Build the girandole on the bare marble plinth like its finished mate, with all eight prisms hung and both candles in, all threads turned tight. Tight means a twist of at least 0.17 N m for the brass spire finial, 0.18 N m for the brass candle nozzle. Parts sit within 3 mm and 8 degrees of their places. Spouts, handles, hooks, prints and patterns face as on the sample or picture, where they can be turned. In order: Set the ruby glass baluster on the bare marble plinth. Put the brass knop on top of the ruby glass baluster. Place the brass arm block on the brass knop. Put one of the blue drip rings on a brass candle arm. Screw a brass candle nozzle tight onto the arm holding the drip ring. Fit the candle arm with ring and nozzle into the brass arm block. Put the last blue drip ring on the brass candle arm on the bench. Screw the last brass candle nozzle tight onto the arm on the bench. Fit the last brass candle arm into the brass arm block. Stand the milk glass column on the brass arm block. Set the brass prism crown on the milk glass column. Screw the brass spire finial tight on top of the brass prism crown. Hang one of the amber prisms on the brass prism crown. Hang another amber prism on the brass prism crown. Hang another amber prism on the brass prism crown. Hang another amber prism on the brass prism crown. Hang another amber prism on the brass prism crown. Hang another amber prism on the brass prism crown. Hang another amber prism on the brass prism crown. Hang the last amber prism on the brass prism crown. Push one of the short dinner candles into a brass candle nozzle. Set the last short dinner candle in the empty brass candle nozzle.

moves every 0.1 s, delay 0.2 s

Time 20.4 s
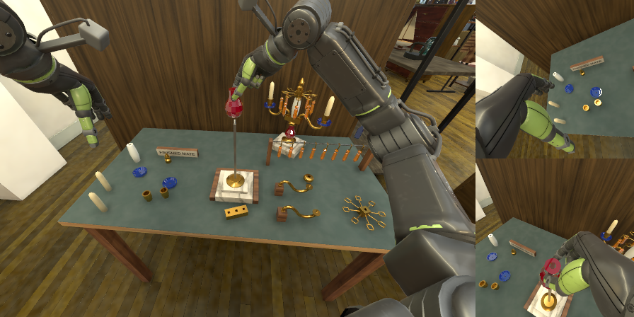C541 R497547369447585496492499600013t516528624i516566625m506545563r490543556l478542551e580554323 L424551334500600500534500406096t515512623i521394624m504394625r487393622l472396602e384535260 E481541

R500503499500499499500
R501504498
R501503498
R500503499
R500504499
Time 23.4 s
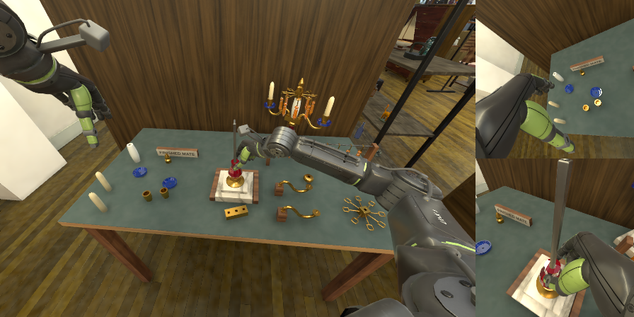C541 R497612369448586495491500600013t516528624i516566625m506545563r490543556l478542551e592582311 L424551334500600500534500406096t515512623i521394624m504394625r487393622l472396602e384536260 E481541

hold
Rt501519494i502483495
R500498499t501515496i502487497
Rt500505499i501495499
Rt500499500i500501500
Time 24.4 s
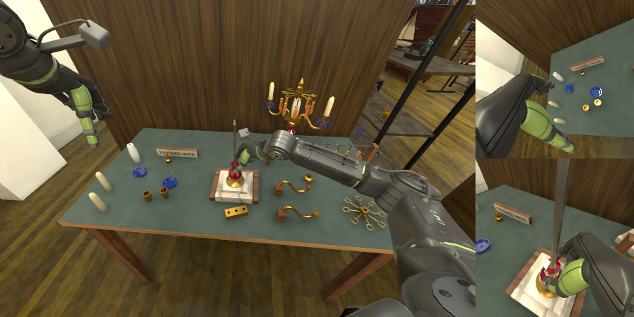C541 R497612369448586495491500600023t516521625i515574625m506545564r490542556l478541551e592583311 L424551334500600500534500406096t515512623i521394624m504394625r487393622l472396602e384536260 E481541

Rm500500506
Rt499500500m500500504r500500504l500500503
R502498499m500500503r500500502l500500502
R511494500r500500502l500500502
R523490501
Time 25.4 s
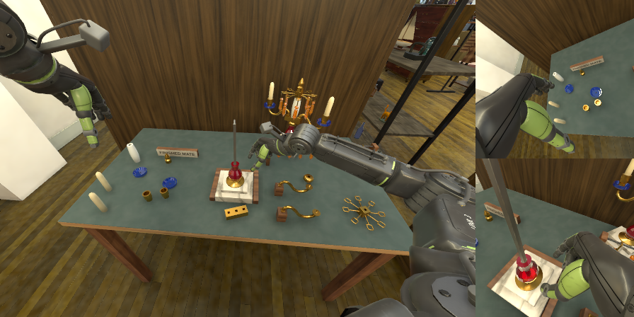C541 R517608372448586496491500600034t515513625i516580625m506543574r490541566l478540559e605574302 L424551334500600500534500406096t515512623i521394624m504394625r487393622l472396602e384536260 E481541

R555511507
R555513507
R555514508500501501500
R554514508
R554515507500500500500
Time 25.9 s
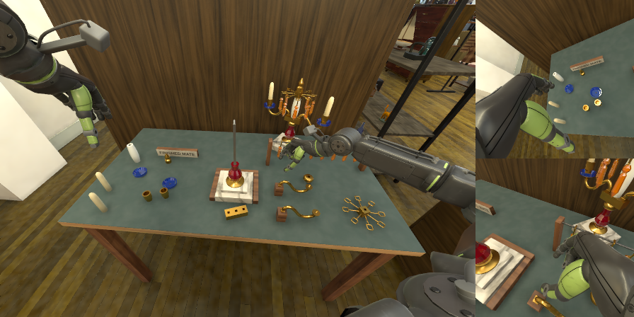C541 R548615376448585496492500600034t515513625i516580625m506543574r490541566l478540559e616567290 L424551334500600500534500406096t515512623i521394624m504394625r487393622l472396602e384536260 E481541

R554516507
R552517507
R548517506
R539517505
R520518503
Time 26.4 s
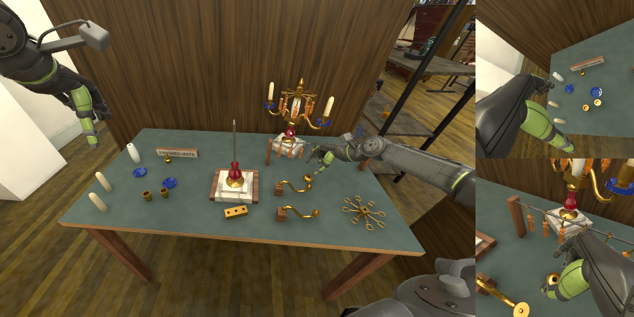C541 R577625381448585496492500600034t515513625i516580625m506543574r490541566l478540559e618566286 L424551334500600500534500406096t515512623i521394624m504394625r487393622l472396602e383536260 E481541

R501517500
R496510499501500500500
hold
R499498499500500500500
hold
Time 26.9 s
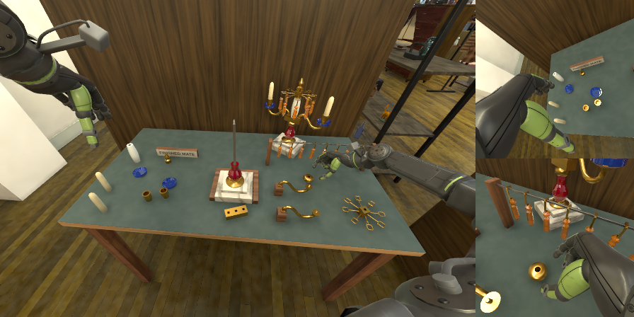C541 R582632382448585496492500600033t515513625i516580625m506543574r490541566l478540559e617570287 L424551334500600500534500406096t515512623i521394624m504394625r487393622l472396602e383536260 E481541

hold
R493504498
R487509497
R485513497
R486513498
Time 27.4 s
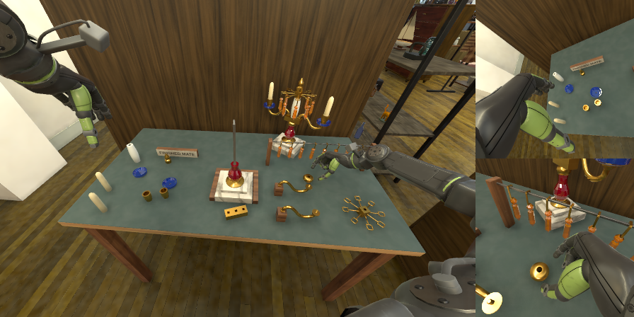C541 R579634381448585496492500600034t515513625i516580625m506543574r490541566l478540559e616571288 L424551334500600500534500406096t515512623i521394624m504394625r487393622l472396602e383536260 E481541

R488513498
R492511498e497503503
R496506498
hold
hold
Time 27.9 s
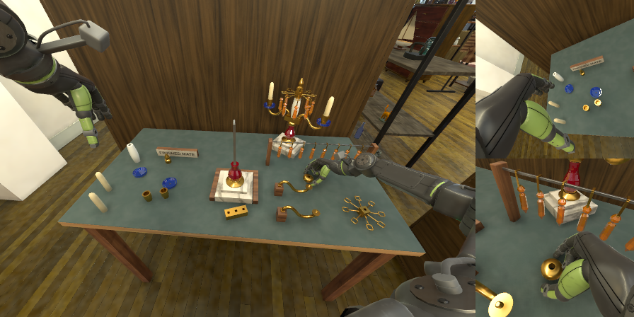C541 R574640381447585496492500600034t515513625i516580625m506543574r490541566l478540559e615574289 L424551334500600500534500406096t515512623i521394624m504394625r487393622l472396602e384536260 E481541

Rt500505500i500495500
hold
hold
Rt499505500i499496500
Ri499496500
Rt499504500i499496500
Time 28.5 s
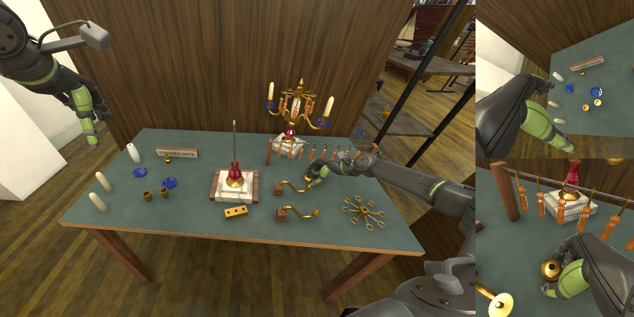C541 R574641381447585496492500600028t516516625i516576625m506543574r490541566l478540559e615574290 L424551334500600500534500406096t515512623i521394624m504394625r487393622l472396602e384536261 E481541

Rt499505500i500495500
Rt499505500i500495500
Rt499501500i500497500
Rt500507499i501493499r500500499
Rt500513497i501487497m500500497r500500497l501500498
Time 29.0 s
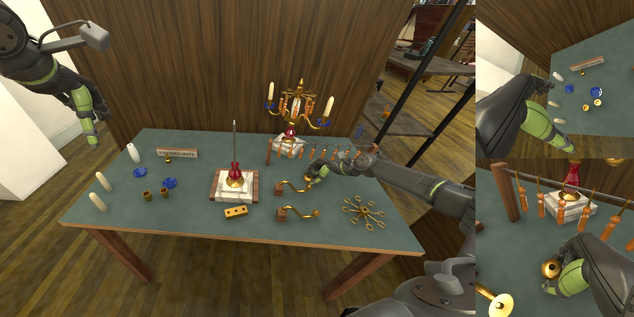C541 R574640381447585496492500600023t516520625i515573626m506543574r490541566l478540559e615574290 L424551334500600500534500406096t515512623i521394624m504394625r487393622l472396602e384536261 E481541

Rt501519495i502482495
Rm500500497r500500497l501501497
Rt500518496i502482496m500500497r500500497
Rm500500497l501500498
Rm500500497r500500497l500500498
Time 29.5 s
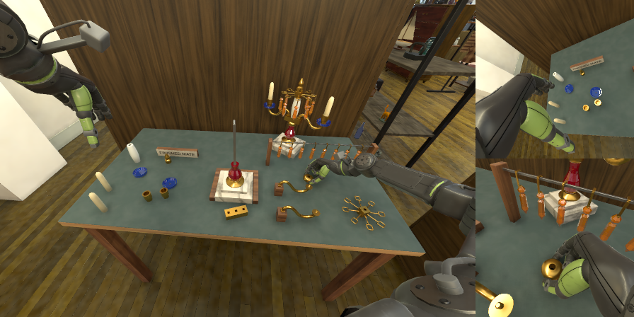C541 R574640381447585496492500600021t516522624i515572625m506543569r490541562l479540556e615574289 L424551334500600500534500406096t515512623i521394624m504394625r487393622l472396602e384536260 E481541

hold
R499493498m500500497r500500497l500500498 L500499495501500497500
R498481498 L502499488503500492500
R492466498t501515497i502485497m500500497r500501497l500501498 L504499479505500486500
R481457496t501510498i502490498m500501498l500501498 L504499472507500481500
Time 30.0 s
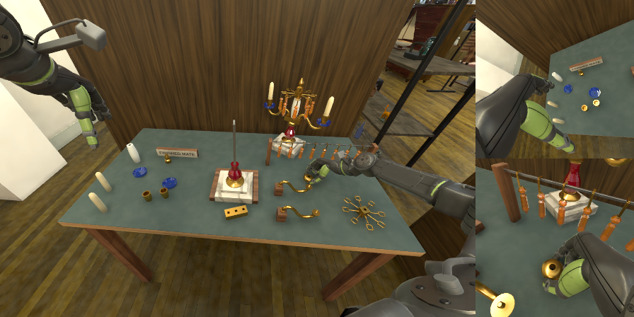C541 R573638381448585496492500600021t515522624i515571625m506543566r490540559l479540553e616572288 L424551332506600502534500406096t515512623i521394624m504394625r487393622l472396602e381537258 E481541

R471454494500499500500t501512498i502488498 L505499470508500479500
R465452494500498500500t501514497i502486497m500501499r500501499l500501499 L506500471507500479500
R463453494t501516496i502484496m500501499 L506501475506501482500
R462453494500499500500t501517496i502483496r499501499 L505500480505501486500
R461453494t501518496i502482496r499501499 L503499486503500491500
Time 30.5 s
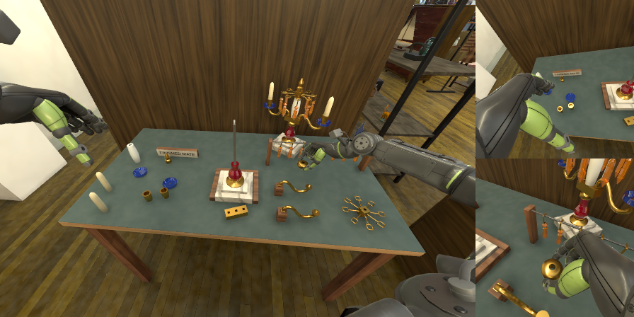C541 R559614379448585495490500600021t515522624i515572625m506545563r490542556l478542551e618565288 L429551319540590515533501406096t515512623i521394624m504394625r487393622l472396602e371548242 E481541

R460454493 L501499493501500496500
R459454493500499501500
R459455493
R460455493500500500500
R459454493e479497527
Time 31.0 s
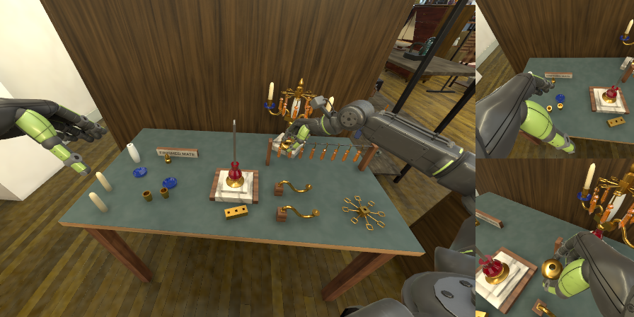C541 R537589376447585494489500599021t515522624i515571626m506545563r490543556l478542551e613565296 L431551316547586517533501406096t515512623i521394624m504394625r487393622l472396602e369550237 E481541

R459456492500501500500
R458457492500503500500
R457458492500504500500 L499499499
R455458492501504500500
R457464493
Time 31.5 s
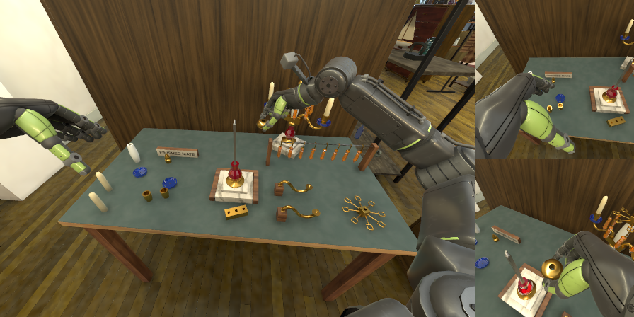C541 R514565372447585496493500600021t515522624i515571626m506545563r490543556l478542551e598562312 L431551316547586517533500406096t515512623i521394624m504394625r487393622l472396602e369550237 E481541

R460473493500498501500
R471489494500496501500
R487509496e496502502
R498516498500499500500
R502509499 L502499499
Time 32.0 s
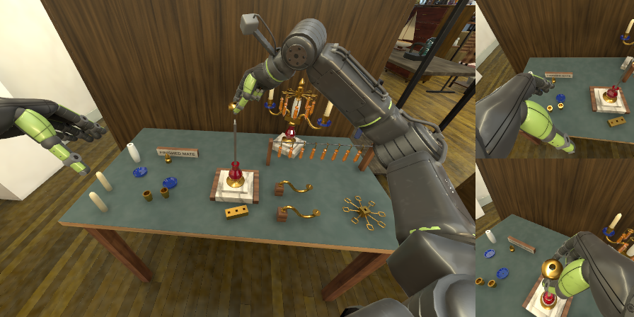C541 R497557369447585496492499600021t515522624i515571626m506545563r490543556l478542551e585558321 L431551316548586517533500406096t515512623i521394624m504394625r487393622l472396602e370550237 E481541

hold
hold
hold
R500499499
R501500499500501501500
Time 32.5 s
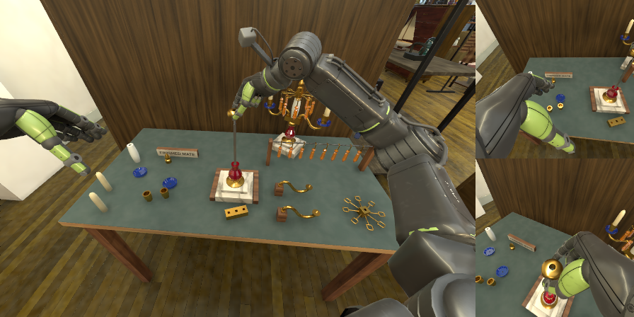C541 R497559369447585496491500600021t515522624i515571626m506545563r490543556l478542551e585559320 L431551316547586517533500406096t515512623i521394624m504394625r487393622l472396602e370550237 E481541

R501501499
R501501500501500502500
R500502500
R501504499
R500504498
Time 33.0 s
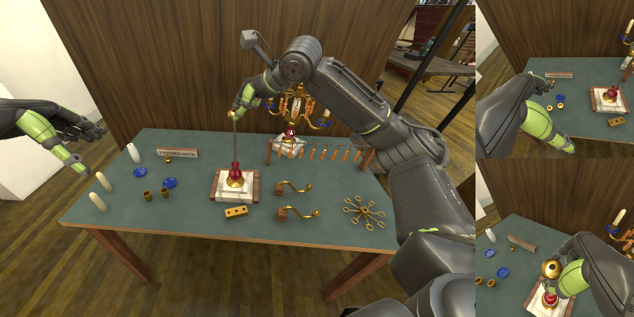C541 R497561370445584496492499600021t515522624i515571626m506545563r490543556l478542551e586560320 L431551316547586517533500406096t515512623i521394624m504394625r487393622l472396602e369550237 E481541

R500504499
R500504499
R501505499
R501505499
R500504499
